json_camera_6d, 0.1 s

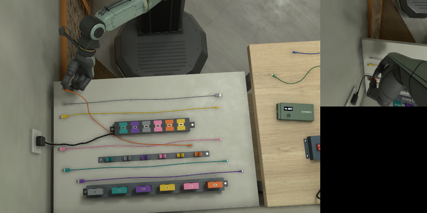R -350 -58 1312, -48 87 -13, 9 20 98, 1, tips 24 42 129, 24 70 130, 8 54 77, -14 51 68. Base. Camera 2269, 0 -20 -98
{"arm": {"position": [-0.350, -0.058, 1.312], "rotation": [-0.872, -0.458, 0.176, 0.094, 0.196, 0.976], "gripper": 0.001, "thumb": [0.024, 0.042, 0.129], "index": [0.024, 0.070, 0.130], "middle": [0.008, 0.054, 0.077], "ring": [-0.014, 0.051, 0.068]}, "base": [0.000, 0.000, 0.000]}

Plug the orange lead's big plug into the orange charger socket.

{"arm": {"position": [-0.350, -0.057, 1.316], "rotation": [-0.872, -0.458, 0.175, 0.094, 0.196, 0.976], "gripper": 0.000, "thumb": [0.025, 0.045, 0.127], "index": [0.025, 0.068, 0.129], "middle": [0.008, 0.054, 0.077], "ring": [-0.014, 0.051, 0.068]}, "base": [0.000, 0.000, 0.000]}
